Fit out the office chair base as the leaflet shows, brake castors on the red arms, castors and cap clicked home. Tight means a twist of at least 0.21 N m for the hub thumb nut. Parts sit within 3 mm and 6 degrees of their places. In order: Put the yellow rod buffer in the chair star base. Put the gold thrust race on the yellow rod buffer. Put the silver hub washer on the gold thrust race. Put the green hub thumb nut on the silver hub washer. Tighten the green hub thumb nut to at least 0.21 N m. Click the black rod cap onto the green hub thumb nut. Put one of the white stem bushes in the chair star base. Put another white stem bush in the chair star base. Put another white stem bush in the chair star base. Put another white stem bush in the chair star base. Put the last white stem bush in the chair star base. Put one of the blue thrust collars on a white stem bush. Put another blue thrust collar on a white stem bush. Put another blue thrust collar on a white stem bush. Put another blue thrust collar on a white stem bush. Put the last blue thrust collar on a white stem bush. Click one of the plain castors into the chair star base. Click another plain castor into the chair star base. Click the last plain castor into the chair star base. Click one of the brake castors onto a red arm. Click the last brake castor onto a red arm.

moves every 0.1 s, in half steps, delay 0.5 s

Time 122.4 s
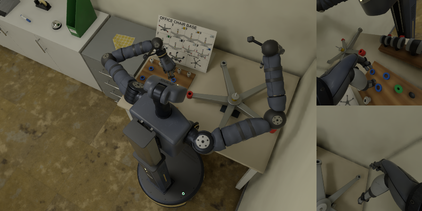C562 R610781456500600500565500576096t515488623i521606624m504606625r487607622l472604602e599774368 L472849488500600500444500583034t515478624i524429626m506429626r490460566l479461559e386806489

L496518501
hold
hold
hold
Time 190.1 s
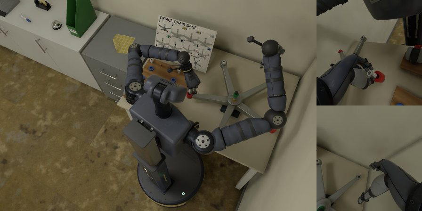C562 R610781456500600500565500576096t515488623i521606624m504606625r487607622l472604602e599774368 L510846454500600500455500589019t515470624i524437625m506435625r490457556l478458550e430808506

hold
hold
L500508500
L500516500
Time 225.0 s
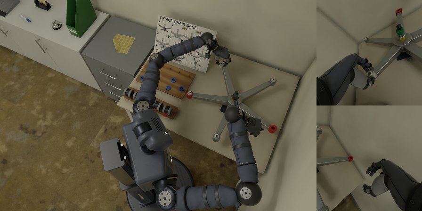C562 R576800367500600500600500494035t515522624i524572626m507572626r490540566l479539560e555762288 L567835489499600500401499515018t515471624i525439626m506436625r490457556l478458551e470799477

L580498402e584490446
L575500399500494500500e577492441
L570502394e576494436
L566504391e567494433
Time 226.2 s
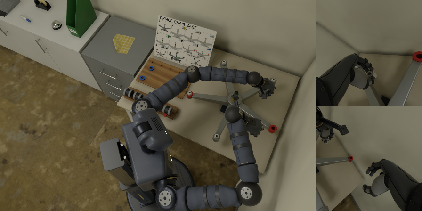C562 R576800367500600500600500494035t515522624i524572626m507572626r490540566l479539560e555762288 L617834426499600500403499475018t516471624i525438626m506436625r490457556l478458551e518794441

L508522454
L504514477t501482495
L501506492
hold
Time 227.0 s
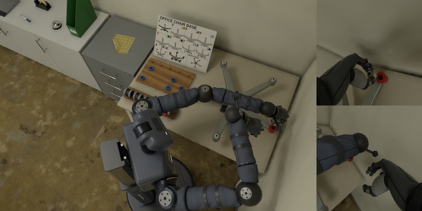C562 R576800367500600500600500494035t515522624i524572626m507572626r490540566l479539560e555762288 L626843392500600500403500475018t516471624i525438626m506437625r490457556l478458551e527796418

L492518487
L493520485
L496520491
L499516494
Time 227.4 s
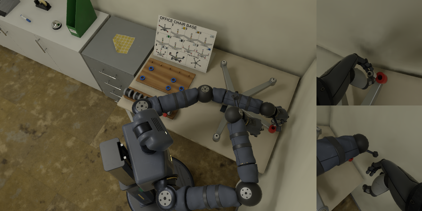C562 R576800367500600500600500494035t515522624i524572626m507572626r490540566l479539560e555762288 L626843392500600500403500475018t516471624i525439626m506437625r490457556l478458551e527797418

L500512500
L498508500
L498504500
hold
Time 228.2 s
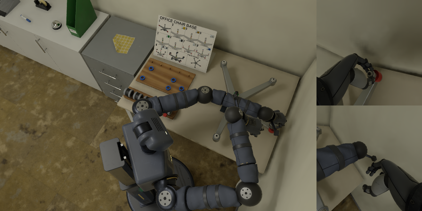C562 R576800367500600500600500494035t515522624i524572626m507572626r490540566l479539560e555762288 L624849390500600500403500475018t516471624i525439626m506437625r490457556l478458551e527800418

L498516500t500482494m500509496
L498518500
L500514502
hold
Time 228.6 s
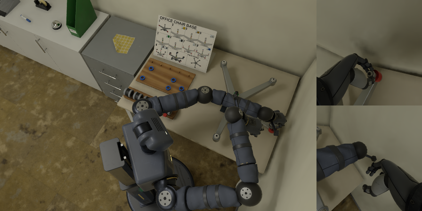C562 R576800367500600500600500494035t515522624i524572626m507572626r490540566l479539560e555762288 L624849390500600500403500475018t516471624i525439626m506437625r490457556l478458551e527800418

L498504500
hold
hold
Lt501490498i499504499m500505499
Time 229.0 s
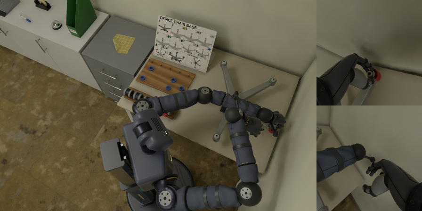C562 R576800367500600500600500494035t515522624i524572626m507572626r490540566l479539560e555762288 L624852390500600500403500475018t515471624i525439625m506436625r490457556l478458551e527802418

Lt499500500i500501500m500501500
L500504500t500502500i500498500m500499500
Lt500502500i500497500m500497500
Lt501503500i500495500m500496500
Lt501506500i500488500m500492500r500501502l500501501
Lt501505500i500487500m500491500r500504504l501503503
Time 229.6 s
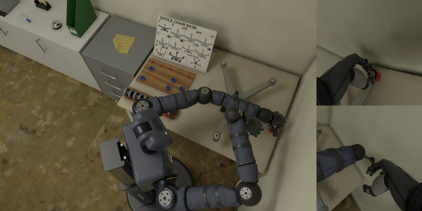C562 R576800367500600500600500494035t515522624i524572626m507572626r490540566l479539560e555762288 L624852390500600500403500475019t515472624i525439626m506436625r490457556l478458551e527802418

Lt500502500i499489500m500492500r500501505l501502505
Li499498500m500499500r500501503
Li500502500m500502500r500499505l500500502
Ll500499503
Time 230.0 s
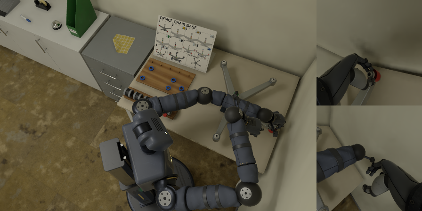C562 R576800367500600500600500494035t515522624i524572626m507572626r490540566l479539560e555762288 L624852390500600500403500475025t515475624i524437625m506434625r490457556l478458551e527802418

Li500502500
L500492500r500500502l500500503
L500482500
L497464505r500501501e498474511
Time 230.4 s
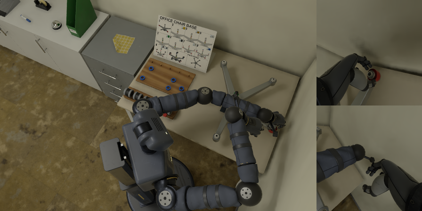C562 R576800367500600500600500494035t515522624i524572626m507572626r490540566l479539560e555762288 L624853390500600500403500475038t515479624i524426625m506426625r490459561l479461555e527802418

L492448512r500501501l501500501
L487448519
L485466521
L491484516
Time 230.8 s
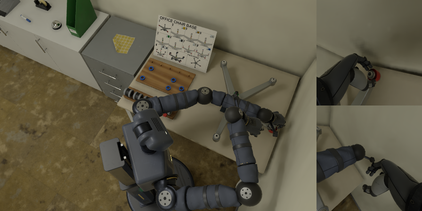C562 R576800367500600500600500494035t515522624i524572626m507572626r490540566l479539560e555762288 L624852390500600500403500475035t515478625i524428625m506428625r490459565l478460559e527801418

L496496509
hold
hold
hold
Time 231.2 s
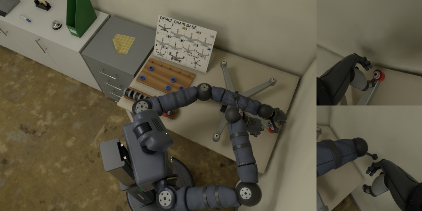C562 R576800367500600500600500494035t515522624i524572626m507572626r490540566l479539560e555762288 L622843393500600500403500475035t515478625i524428625m506428625r490460566l479461560e526796423

Lt500501500i500498501m500501500
Lt500508501i499490502m499508496
Lt500520501i496478501m499522479
Lt500528500i494472499m500527459
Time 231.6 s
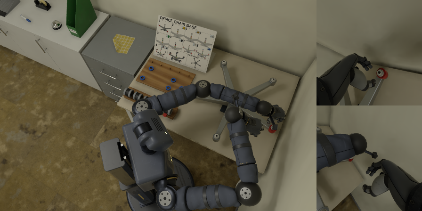C562 R576800367500600500600500494035t515522624i524572626m507572626r490540566l479539560e555762288 L621841394500600500403500475035t515478625i524428625m506428625r490460566l479461560e525795425

Lt500526498i494477497m500519459
Li495487497m501506472
Lm501501490
Lm500500495
hold
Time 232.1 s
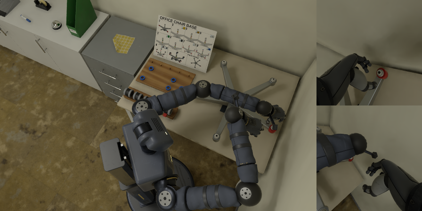C562 R576800367500600500600500494035t515522624i524572626m507572626r490540566l479539560e555762288 L621842394500600500403500475053t515496626i520407627m505450604r490460566l479461560e525795425

hold
hold
hold
hold
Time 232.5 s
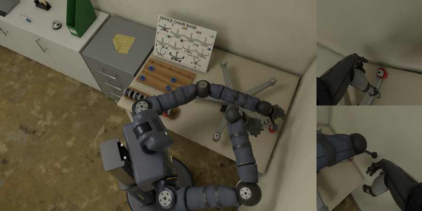C562 R576800367500600500600500494035t515522624i524572626m507572626r490540566l479539560e555762288 L621842394500600500403500475071t515512623i516396624m506457575r490460566l479461560e525795425

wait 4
L500496500t500497501i499501500
L498486502t500487501i499509501
L496472509t500485501i499512501
L484454525t500488499i500509500
L469440544t500492494
L452442570t501489487i501506490
L435452589t501489484i501509485e442474598
L422468597t500493489i501510483
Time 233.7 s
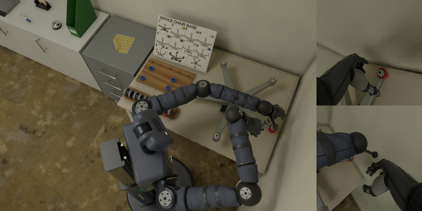C562 R576800367500600500600500494035t515522624i524572626m507572626r490540566l479539560e555762288 L621839395500600500403500475055t515501625i515405627m506457574r490460566l479461560e525794425

L416482596t500495493i500503492
L413494593i500504496
L408500590t500499500i500501500
L406508586t500495499i501507497m500500498r500500498l500500498e400510579
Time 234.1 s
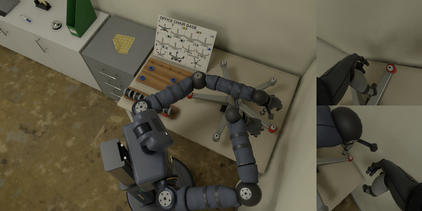C562 R576800367500600500600500494035t515522624i524572626m507572626r490540566l479539560e555762288 L610826411500600500403500475033t516486611i516419615m506457574r490460566l479461560e517789441

L403512584t500498500i500500499m501500500r499500500l500501500e395504570
L401516581t501495498i501505498m500500498r500500499l500500499
L398520575t500502500i500499500m500500501r500500501l500500501
L397522571t500503500
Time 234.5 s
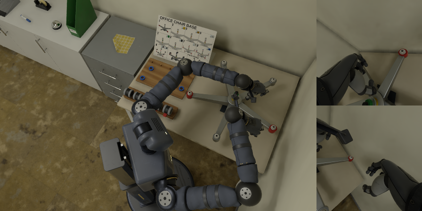C562 R576800367500600500600500494035t515522624i524572626m507572626r490540566l479539560e555762288 L594825428500600500403500475028t516482607i516423609m506457574r490460566l479461560e499790461

L397526569
L396530565
L393534562
L392538556
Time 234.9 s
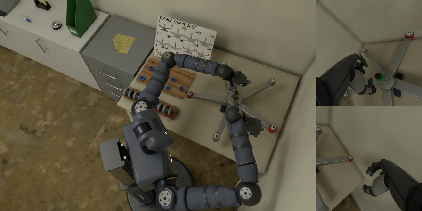C562 R576800367500600500600500494035t515522624i524572626m507572626r490540566l479539560e555762288 L573828446500600500403500475022t517479606i517426607m506457573r490460565l479461559e476792475

L392540554
L391544550
L390550546
L391556540
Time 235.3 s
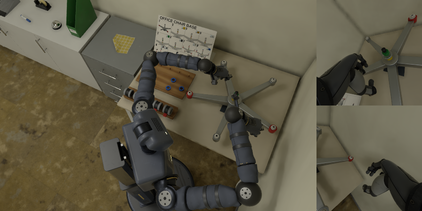C562 R576800367500600500600500494035t515522624i524572626m507572626r490540566l479539560e555762288 L550834460500600500403500475026t516482606i516425607m506457574r490460566l479461560e450795480

L395560535e395492460
L399570528e409496457
L407576525e425490459
L424580518e448486469
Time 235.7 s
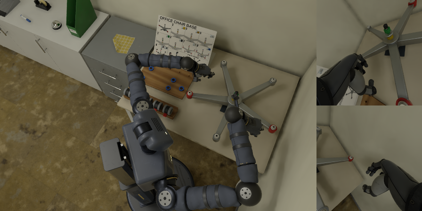C562 R576800367500600500600500494035t515522624i524572626m507572626r490540566l479539560e555762288 L527844471500600500403500475027t516482606i516425607m506457574r490460566l479461560e424796477

L445576512e472490483
L470560505e493500495
L488538502e502500502
L496518501
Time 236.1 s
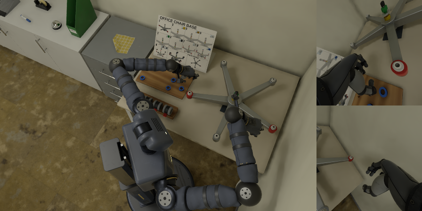C562 R576800367500600500600500494035t515522624i524572626m507572626r490540566l479539560e555762288 L506858478500600500403500475027t516482606i516425607m506457574r490460566l479461560e404794468

hold
hold
hold
hold
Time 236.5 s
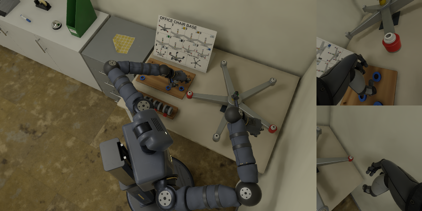C562 R576800367500600500600500494035t515522624i524572626m507572626r490540566l479539560e555762288 L498871479500600500403500475027t516482606i516425607m506457574r490460566l479461560e401793466

hold
L502500500
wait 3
L500510498
L498524498
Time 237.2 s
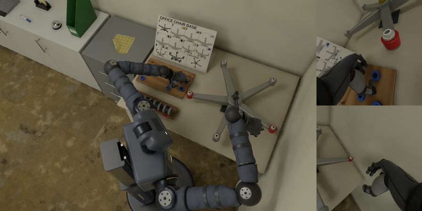C562 R576800367500600500600500494035t515522624i524572626m507572626r490540566l479539560e555762288 L498872480500600500403500475027t516482606i516425607m506457574r490460566l479461560e401793466

L498542498
L498550500
L500542500
L500528500
L500514500
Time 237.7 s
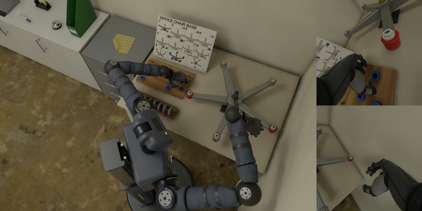C562 R576800367500600500600500494035t515522624i524572626m507572626r490540566l479539560e555762288 L498874479500600500403500475027t516482606i516425607m506457574r490460566l479461560e402793466

hold
Li500499501
hold
Lt500496500i500503501
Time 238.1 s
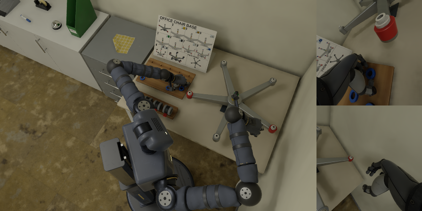C562 R576800367500600500600500494035t515522624i524572626m507572626r490540566l479539560e555762288 L498883479500600500403500475027t516482606i516425607m506457574r490460566l479461560e406794469

Lt501488500i501511501
Li501511501
Li501507500
Lt500502499i501502499m500500499l500500499
Lt500498497i501506496m500500497r500500497l500500497
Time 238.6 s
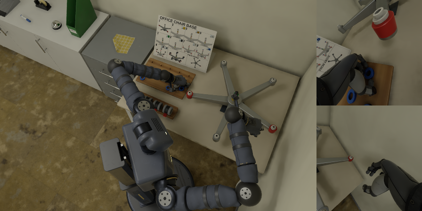C562 R576800367500600500600500494035t515522624i524572626m507572626r490540566l479539560e555762288 L498883479500600500403500475026t516482606i516425607m506457574r490460566l479461560e406794469

L498502498t500494496i502509495l501500497
L498492500i501508497m500500497r500500497
L500480500t500490497i501510497m500500497r500500497l501499498
L506464501m500500497l501499498
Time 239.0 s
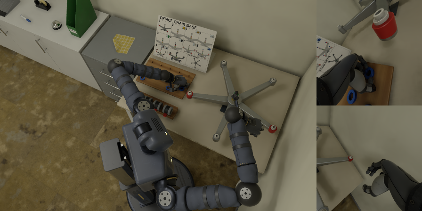C562 R576800367500600500600500494035t515522624i524572626m507572626r490540566l479539560e555762288 L498883479500600500403500475018t517477607i517430608m506457574r490460566l479461560e406794469

L519448503t500491498i502511497m500500497r500500497l500500498e491498496
L542430507m500500497r500500497l500500498e505506503
L567420510
L589424510m500500497r500499497l500499498
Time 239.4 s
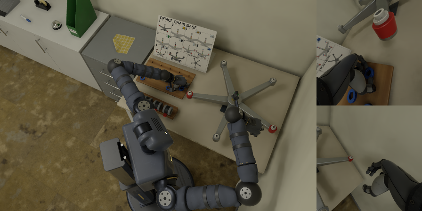C562 R576800367500600500600500494035t515522624i524572626m507572626r490540566l479539560e555762288 L498882479500600500403500475018t517477606i517431607m506457570r490460562l479461556e405794468

L603430506
L610436503
L613442498m500499498r499499499l500499499
L614446490
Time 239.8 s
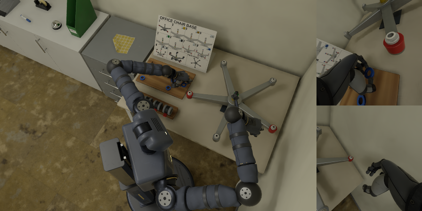C562 R576800367500600500600500494035t515522624i524572626m507572626r490540566l479539560e555762288 L506868481500600500403500475018t517477607i517431608m506457566r490460559l479460554e407794469

L615450483
L616454477m500499499r500499499l500500499
L617458471e615494506
Re500498500 L615462463e615488496
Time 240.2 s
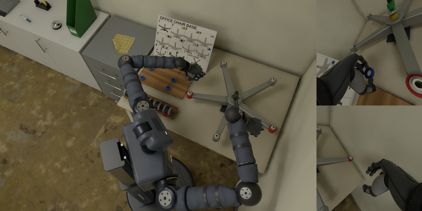C562 R576800367500600500600500494035t515522624i524572626m507572626r490540566l479539560e555762288 L528854481499600500403499475018t517477607i517431608m506456564r490459557l478459552e425796477

L612464456e614488488
L609466448e612488478
L607470442e610488470
L604474435e605488463
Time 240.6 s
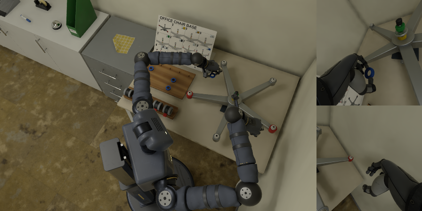C562 R576800367500600500600500494035t515522624i524572626m507572626r490540566l479539560e555762288 L553844477499600499403499475019t517477607i517431608m506455562r490458556l478458551e450796480

L601476429e603484453
L596480422
L593482416
L587484409
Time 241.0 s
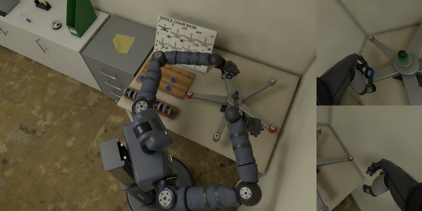C562 R576800367500600500600500494035t515522624i524572626m507572626r490540566l479539560e555762288 L577837466499600500403499475019t517477607i517431608m506455562r490458556l478459551e474794475

L580494404
L573498397e576494423
L568502394e569494419
L562508391e564498413
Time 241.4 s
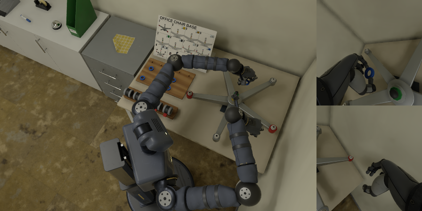C562 R577800367500600500600500494035t515522624i524572626m507572626r490540566l479539560e554762288 L598833449499600500403499475019t517477607i517431608m506455562r490458556l478459551e496791464

L557518388e558506406
L549528388e550508406
L540540393
L529552412
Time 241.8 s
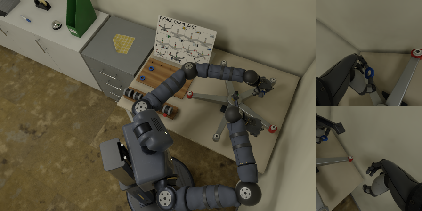C562 R576800367500600500600500494035t515522624i524572626m507572626r490540566l479539560e555761288 L613832428499600500403499475019t517477607i517431608m506455562r490458556l478459551e513790447

L519556434
L509550462
L505534483
L501518494
